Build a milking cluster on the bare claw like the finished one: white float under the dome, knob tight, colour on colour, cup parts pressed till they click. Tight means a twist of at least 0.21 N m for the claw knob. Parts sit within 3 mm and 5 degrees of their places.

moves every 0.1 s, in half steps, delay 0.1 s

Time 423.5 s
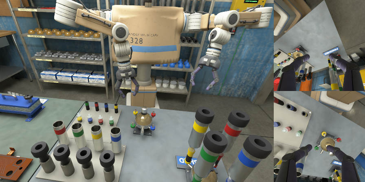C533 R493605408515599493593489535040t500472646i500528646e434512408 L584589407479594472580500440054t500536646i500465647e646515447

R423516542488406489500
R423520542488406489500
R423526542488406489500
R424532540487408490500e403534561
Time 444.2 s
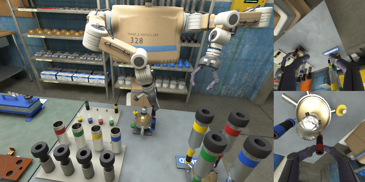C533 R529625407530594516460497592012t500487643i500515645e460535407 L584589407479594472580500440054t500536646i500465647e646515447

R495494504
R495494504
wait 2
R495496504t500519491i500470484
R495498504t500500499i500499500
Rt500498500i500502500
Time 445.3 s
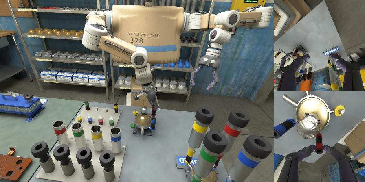C533 R529623407529594515460497592023t500480644i500519646e459533407 L584589407479594472580500440054t500536646i500465647e646515447

R448442513500492500500t500497501
R420456520502488499500t500500501
R397468524502486499500e406468501
R386480526502484499500
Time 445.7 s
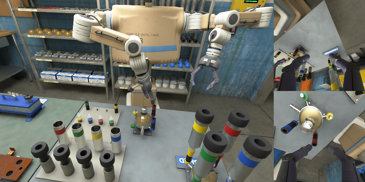C533 R520611409529594516456498590040t500472646i500528646e449526406 L584589407479594472580500440054t500536646i500465647e646515447

R383488528500482500500
R385494529500480500500
R385498529500480500500
R384502527500480500500
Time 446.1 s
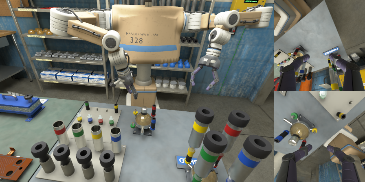C533 R496609414528594519445499584040t500472646i500528646e427522409 L584589407479594472580500440054t500536646i500465647e646515447

R381504527500480500500
R384506527501478502500
R387508527503478500500
R387512527500480500500e427496556
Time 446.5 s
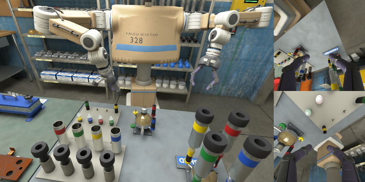C533 R473610419525594523434500575040t500472646i500528646e408521417 L584589407479594472580500440054t500536646i500465647e646515447

R387516527500480500500
R389522526500482500500
R391526526501482502500
R393534525498484501500
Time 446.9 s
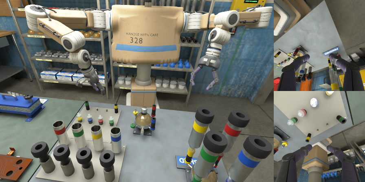C533 R450613425523594526424500565040t500472646i500528646e392522430 L584589407479594472580500440054t500536646i500465647e646515447

R400542524498484501500e460532555
R425556519500488500500
R451564513501490502500
R477558507e505534493
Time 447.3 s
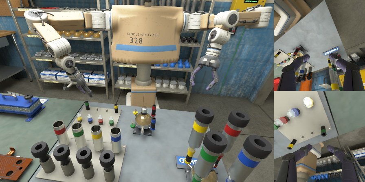C533 R430622429520594528418500557040t500472646i500528646e384528441 L583589408480594472580500440054t500536646i500465647e646515447

R494544502
R500522503
R501506502
R501498502497500500500
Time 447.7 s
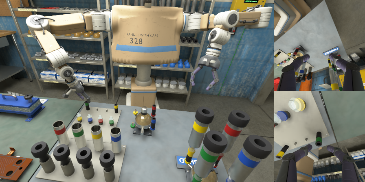C533 R427632430519594530417499555040t500472646i500528646e384533440 L583589407480594472580500440054t500536646i500465647e646516447

hold
hold
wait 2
R503498500
R504498502
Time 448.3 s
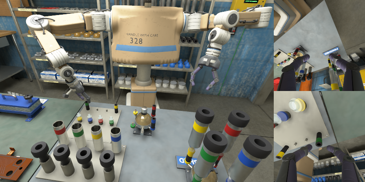C533 R427632430519594528417500555040t500472646i500528646e384533441 L583589407480594472580500440054t500536646i500465647e646515447

hold
hold
hold
R501506502t500505500i500496500
R501518502
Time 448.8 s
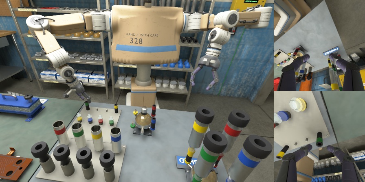C533 R427632430519594528417500555040t500472646i500528646e384533441 L583589407480594472580500440054t500536646i500465647e646515447

R501522502t500505500
R501520502t500505500i500496500
R500514503t500505500i500496500
R500508503t500505500
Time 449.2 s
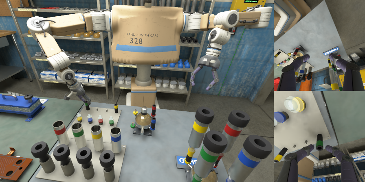C533 R427637430519594529417500555030t500478646i500524646e385535439 L583589407480594472580500440054t500536646i500465647e646515447

R501504502t500505500i500496500
Rt500505500
Rt500505500i500496501
Rt500505500i500496500
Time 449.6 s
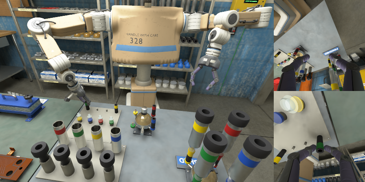C533 R428638430519594529417500555019t500484646i500520646e386536439 L583589407480594472580500440054t500536646i500465647e646515447

Rt500506497i500490497
Rt500521489i500469484
Rt500533478i500453466
R500494503t500536474i500449460
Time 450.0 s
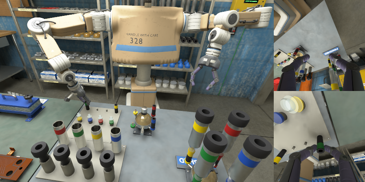C533 R427638430519594528417500555014t500488645i500518646e386536439 L583589407480594472580500440054t500536646i500465647e646515447

R500474503t500536475
R503452500t500535476
R518430490
R537418479
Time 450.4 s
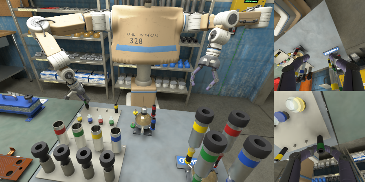C533 R427634430519594528417500555012t500489644i500518645e385534440 L583589407480594472580500440054t500536646i500465647e646515447

R558422467501502502500
R573434459
R584444450e557470431
R588452449
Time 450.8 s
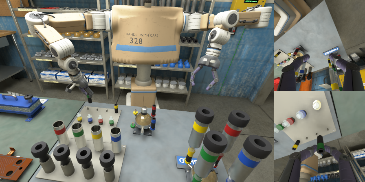C533 R438619423519594528417500556012t500489644i500518645e388528434 L583589407480594472580500440054t500536646i500465647e646515447

R590460448502502499500
R591464447
R591470447499502498500
R593474445
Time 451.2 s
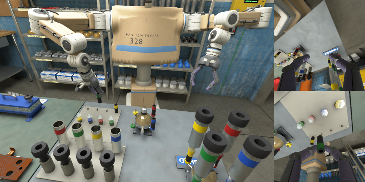C533 R456611412519594529418499557012t500489644i500518645e402524421 L584589407480594472580500440054t500536646i500465647e646516447

R594478444499502498500
R594482444
R594488444500502500500
R593492443
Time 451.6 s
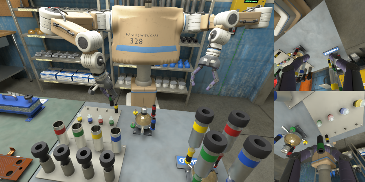C533 R475606400520594528418500558012t500489644i500518645e420522411 L584589407480594472580500440054t500536646i500465647e646516447

R591500444497502500500
R588512446
R569528458
R549542469499502498500
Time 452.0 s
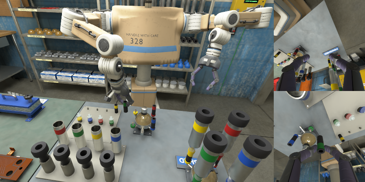C533 R494607388519594529419499558012t500489644i500518645e444522406 L584589407480594472580500440054t500536646i500465647e646516447

R521544485
R505538496
R497522503
hold
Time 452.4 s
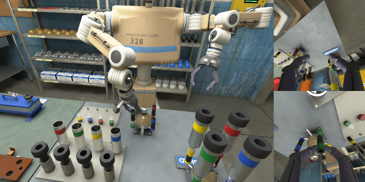C533 R501616384520594529419499559012t500489644i500518645e456529406 L584589407480594472580500440054t500536646i500465647e646516447

hold
hold
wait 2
R493496504
hold
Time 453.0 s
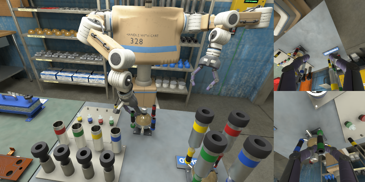C533 R501617384520594528419500559012t500489644i500518645e456529406 L584589407479594472580500440054t500536646i500465647e646516447

R494498505
hold
hold
R500506503504500505500
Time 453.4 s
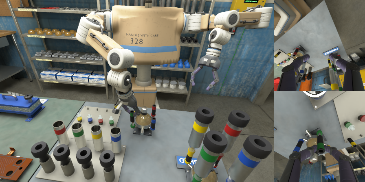C533 R501617384520594528419500559012t500489644i500518645e455529406 L584589407479594472580500440054t500536646i500465647e646516447

R504512502505500509500t500534477i500449460
R506514500
R503514503
R495514504500500500500
